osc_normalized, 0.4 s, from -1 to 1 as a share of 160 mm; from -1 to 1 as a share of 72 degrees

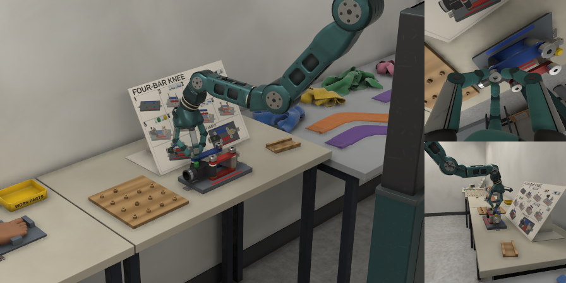R 577 54 101, -14 -6 -99, -92 -37 15, 26, tips 0 -21 152, 18 11 152, -18 11 151. Base. Camera -677 1552 1052, 56 -71 -42, -79 -62 -1

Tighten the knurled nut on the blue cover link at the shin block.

[-0.007, -0.002, 0.004, -0.005, 0.003, 0.445, 0.56, 0.000, -0.013, 0.001, 0.013, 0.007, 0.007, -0.009, 0.005, 0.003, 0.000, 0.000, 0.000]
